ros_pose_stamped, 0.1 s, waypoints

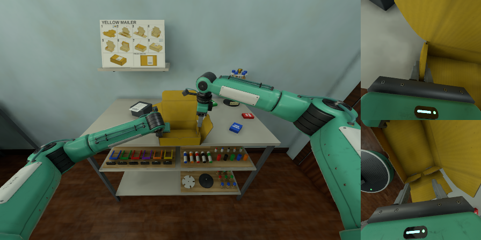R 661 -105 932, 10 2 -100, 98 -20 9, 60. L 696 110 825, 62 1 -79, 3 -100 1, 9. Base. Head 0 35. Camera 142 0 1299, 82 0 -57, 0 -100 0
right_pose: {position: {x: 0.6608, y: -0.1055, z: 0.9318}, orientation: {x: 0.773, y: 0.633, z: 0.043, w: 0.022}}
right_gripper: {position: 0.0595}
left_pose: {position: {x: 0.6958, y: 0.1104, z: 0.8247}, orientation: {x: -0.945, y: -0.014, z: -0.327, w: 0.000}}
left_gripper: {position: 0.0090}
base: {forward: 0.0000, left: 0.0000, turn_left: 0.000}
head: {pan: -0.001, tilt: 0.610}

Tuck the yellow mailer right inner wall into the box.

right_pose: {position: {x: 0.6484, y: -0.1070, z: 0.9624}, orientation: {x: 0.874, y: 0.476, z: 0.093, w: 0.040}}
left_pose: {position: {x: 0.6972, y: 0.1114, z: 0.8162}, orientation: {x: -0.945, y: -0.018, z: -0.328, w: -0.003}}
left_gripper: {position: 0.0000}
base: {forward: -0.0005, left: -0.0004, turn_left: 0.000}
head: {pan: -0.004, tilt: 0.611}
